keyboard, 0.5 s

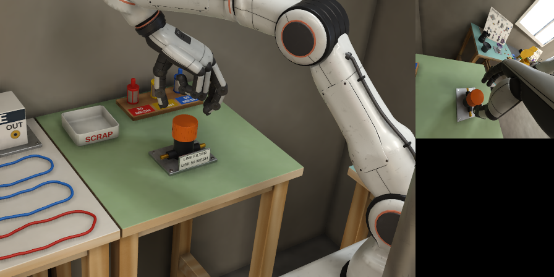R 9 723 1275, 1 100 -1, 100 -1 -4, 77, tips 22 18 177, 33 116 178, 9 115 178, -14 57 94, -30 55 84. Camera 873, 4 54 84, 100 -8 0

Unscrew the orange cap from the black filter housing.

> d5 f27 s2 e28 x10 thumb 0 4 0 index 0 -4 0 middle 0 -5 0 ring 1 0 0
